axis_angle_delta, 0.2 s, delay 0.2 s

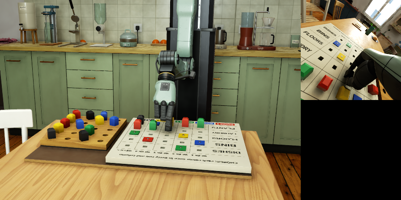R 566 16 56, 1 0 -100, 100 7 1, 13, tips 19 34 149, 21 77 150, 8 54 76, -13 52 68. Camera 1775 248 463, -94 -23 -25, -24 97 1

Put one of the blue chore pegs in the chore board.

position: 0.0 0.0 0.0; gripper: 1.9; thumb: 0.0 -0.4 0.0; index: -0.1 0.6 0.0; middle: 0.0 -0.1 1.0; ring: 0.0 -0.4 0.9
